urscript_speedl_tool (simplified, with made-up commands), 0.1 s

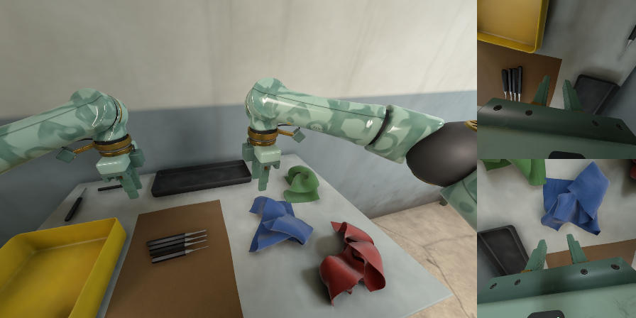R 56 280 343, 0 100 1, 26 1 -97, 40. L -280 297 324, 0 100 0, -26 0 97, 26. Base. Head 0 32. Camera 1244, 0 52 85, 100 0 0

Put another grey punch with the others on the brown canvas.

right: speedl(in_tool([0.000, 0.000, 0.000, 0.00, 0.00, 0.00]), a=5)
right: rq_move(161)
left: speedl(in_tool([0.127, 0.147, 0.021, -0.19, 0.01, -0.02]), a=5)
left: rq_move(194)
set_base([0.000, 0.000, 0.00])
set_head([0.00, 0.00])
